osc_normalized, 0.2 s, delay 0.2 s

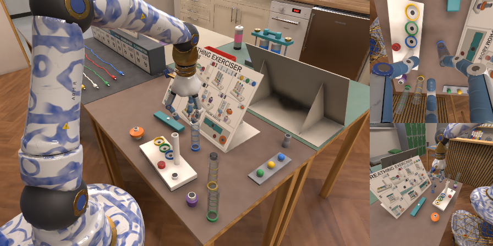R 510 29 172, -1 0 -100, 76 -66 -1, 48, tips 0 -32 147, 28 16 147, -28 16 147. Base. Camera -23 -377 658, 62 49 -61, 59 -80 -3

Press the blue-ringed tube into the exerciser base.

[0.022, -0.003, -0.037, 0.000, 0.000, 0.000, 0.33, 0.000, 0.000, 0.000, 0.000, 0.000, 0.000, 0.000, 0.000, 0.000, 0.000, 0.000, 0.000]
